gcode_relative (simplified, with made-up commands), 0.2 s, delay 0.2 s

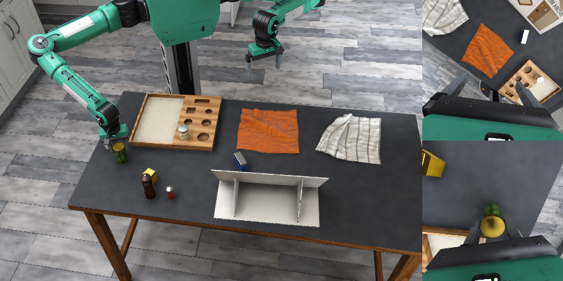R 516 -448 70, 0 0 -100, -17 -98 0, 50. L 602 166 355, 0 0 -100, 0 -100 0, 110. Base. Camera 1762 -394 1363, -65 18 -74, 33 94 -6

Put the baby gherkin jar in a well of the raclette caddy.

T1 G91 G1 X0.1 Y1.0 Z5.9 A0.0 B0.0 C0.0 S41.1
